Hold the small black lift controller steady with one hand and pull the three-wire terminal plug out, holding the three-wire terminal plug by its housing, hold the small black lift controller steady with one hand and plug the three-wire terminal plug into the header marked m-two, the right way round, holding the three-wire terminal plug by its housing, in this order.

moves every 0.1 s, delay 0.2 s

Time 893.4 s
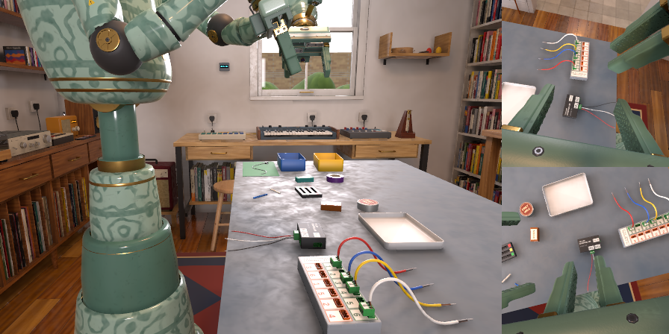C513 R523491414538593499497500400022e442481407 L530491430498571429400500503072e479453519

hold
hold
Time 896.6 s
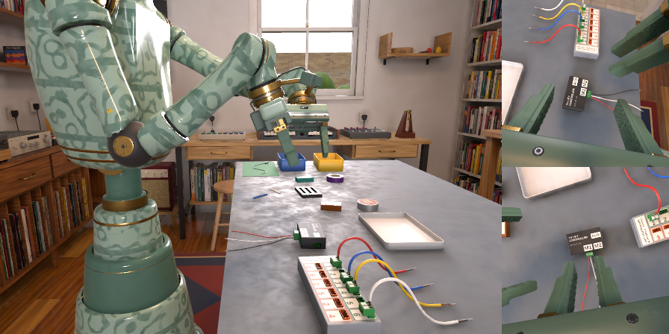C513 R523537414538593499498500400022e442528414 L530537430498571429400499503072e489494527

R500522500e503521499 L500521500e506520504
R500522500e503521500 L500521500e506520504
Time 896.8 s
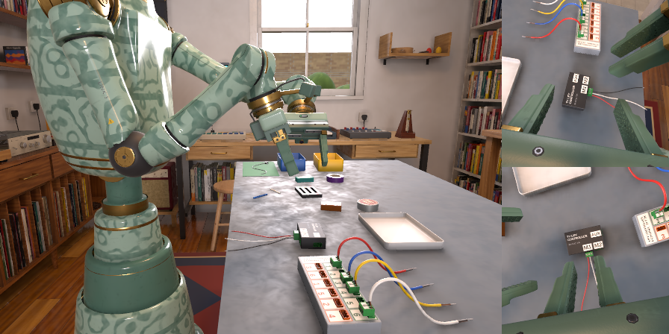C513 R523541414538593499498500400022e442533414 L530542430498571429400499503072e490499528

R499522500e503522500 L500522500e507520504
R499521500e503522499 L500521500e508519505
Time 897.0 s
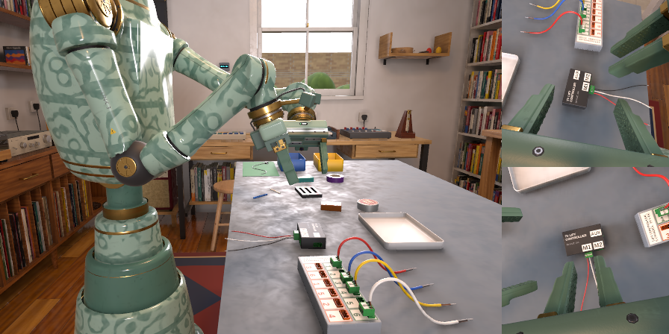C513 R523546414538593499498500400022e442538415 L530546430498571429400499503072e491503528

R500519500e504521497 L500519500e508518506
R500516500e506520494 L499516500e509517506
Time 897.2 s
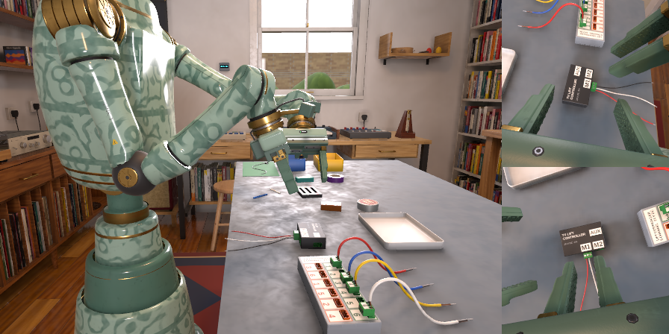C513 R523551414538593499498500400022e443543415 L531551430498571429400499503072e493507529

R500511500e506515494 L499511500e508512506
R499507500e504508498 L499506500e506504504
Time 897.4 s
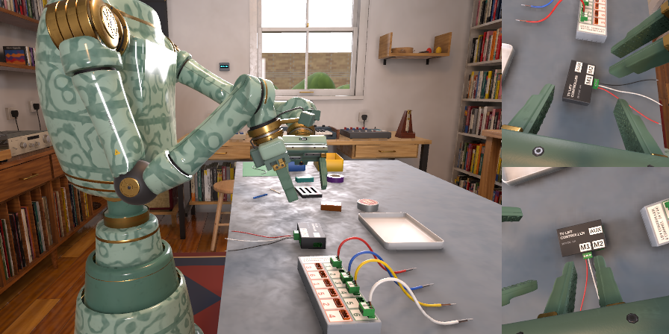C513 R523554414538593499498500400022e444547414 L530554430498571429400499503072e494511531

R499503500 L499502500500500499500
hold
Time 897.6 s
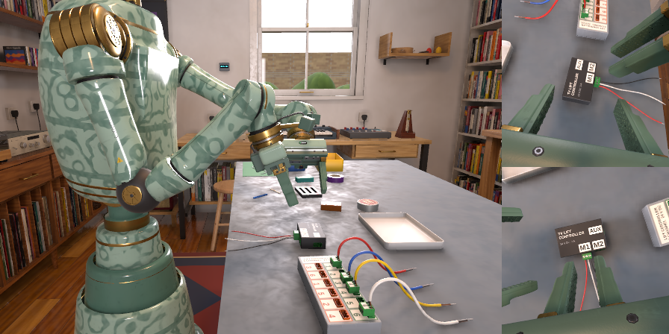C513 R523555414538593499498500400022e444550414 L530556430498571429400499503072e496513532

hold
hold
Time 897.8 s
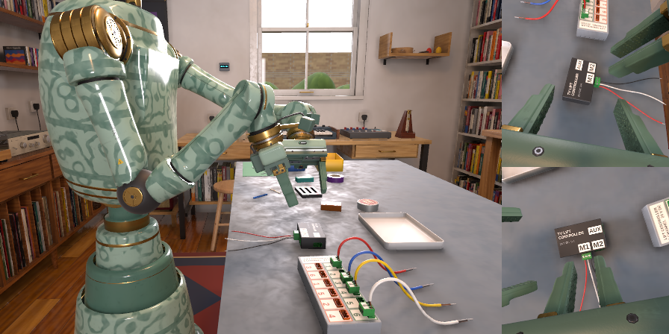C513 R523555414538593499498500400022e444549414 L530555430498571429400500502072e496512532

hold
R500505501 L501507498
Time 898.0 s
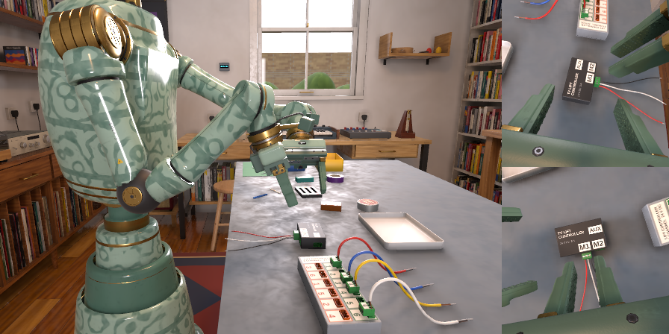C513 R523555414538593499498500400022e444549414 L530555430498571429400500502072e496513532

R501510501 L502514495
R501516501500501500500 L503522492
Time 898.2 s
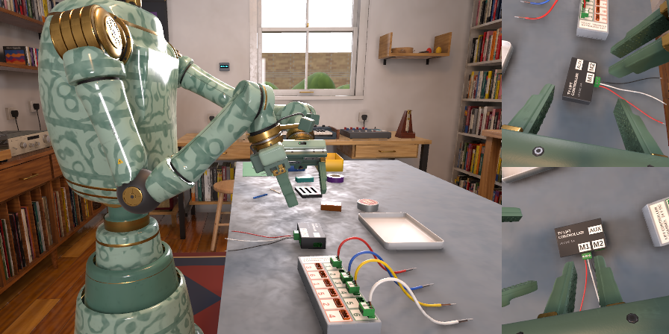C513 R523556414538593499498500400022e444550415 L530556430498571429400500503072e496513531

R501520501 L502528490500501500500
R500521501 L501530491
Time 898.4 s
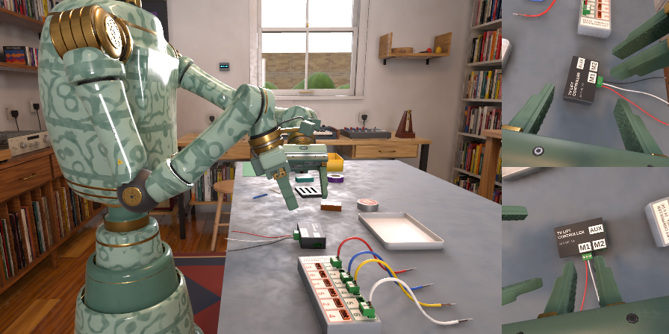C513 R523559415538593499498500400022e443550418 L531561428498571429400500503072e494514528

R500520500499500500500 L501528491
R500516500 L501524492
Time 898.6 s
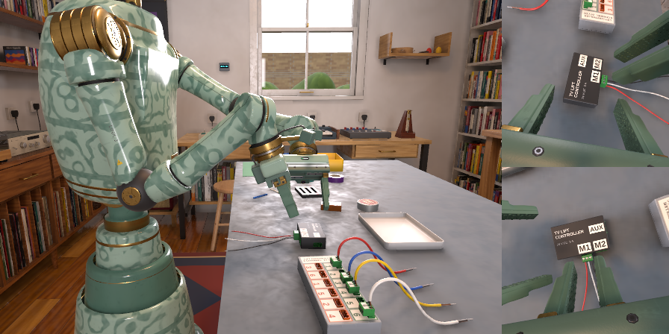C513 R524563415538593499497500400022e441551422 L531567426497571429400500504072e492516523

R499514500 L501519494
R499510500 L500514495
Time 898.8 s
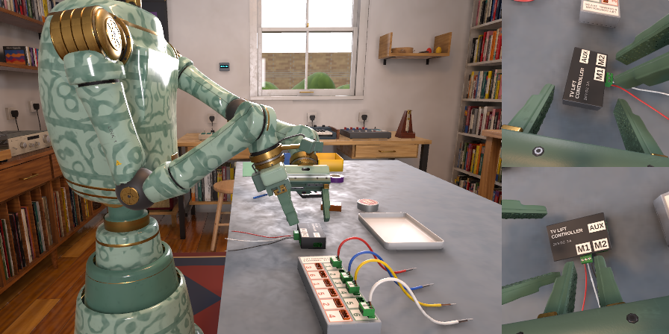C513 R524567415537593499497500400022e439551424 L532572424497571429400500504072e490517518

R500506500 L500509497
R500503500 L500504498
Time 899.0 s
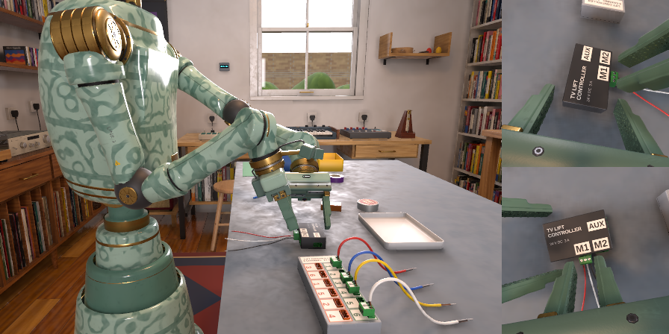C513 R524569415538593499497500400022e438551425 L532575423497571429400500504072e489517515

L500502500
hold
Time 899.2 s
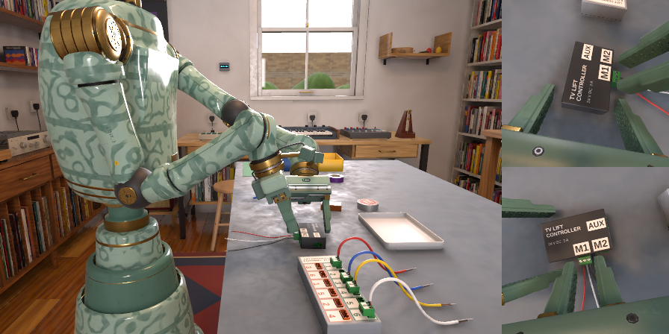C513 R524569415538593499497500400022e438551426 L532576422497571429400500504072e489517514

hold
hold
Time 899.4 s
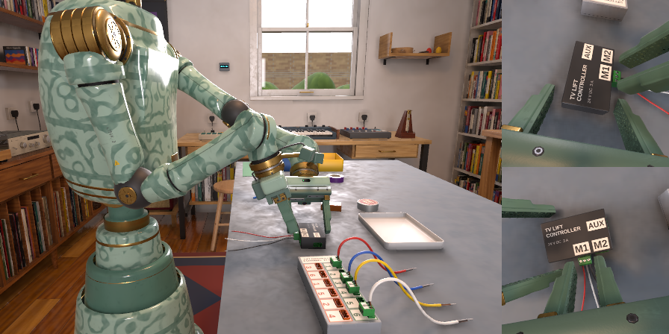C513 R524570415538593499497500400022e438551426 L532576422498571429400500503072e489517514

hold
hold
L500502500
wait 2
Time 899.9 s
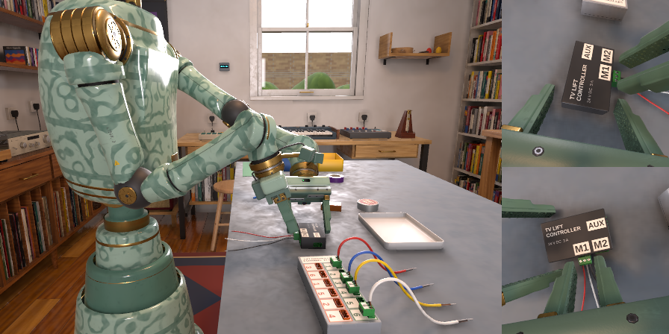C513 R524569415538593499497500400022e438551426 L532576422498571429400500503072e489517514

R500503500 L500502500500500500460
R499505500 L500502500500500500460
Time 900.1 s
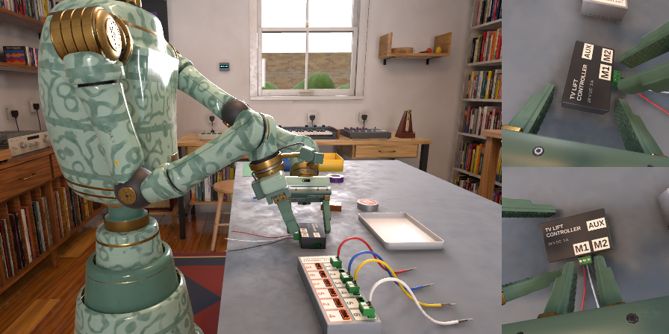C513 R524569415538593499497500400022e438551426 L532576422497571429400500503072e489517514

R499509500 L501502500500500500460
R500511500500501500500 L501502499500500500490
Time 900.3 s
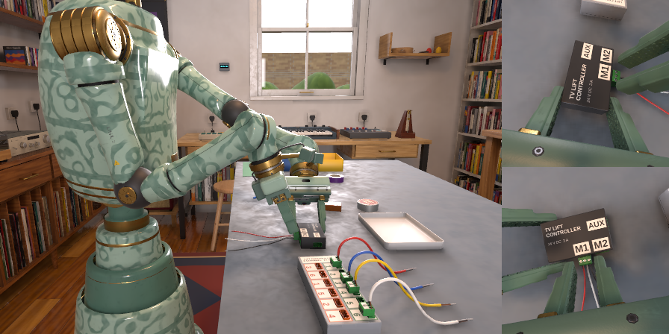C513 R523570415538593499497500400022e438551426 L532576423497571429400500503049e489517514

R500511500e497500500 L501502499500500500490
R500509500e497501495 L500502500500500500490
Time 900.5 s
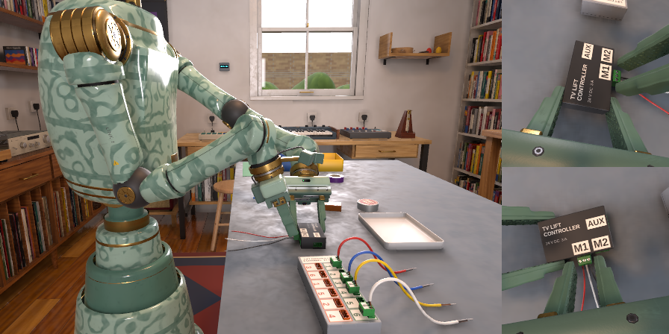C513 R523573415538593499497500400022e437551427 L532576422497571429400499503049e488517514

R500506500
R500504500
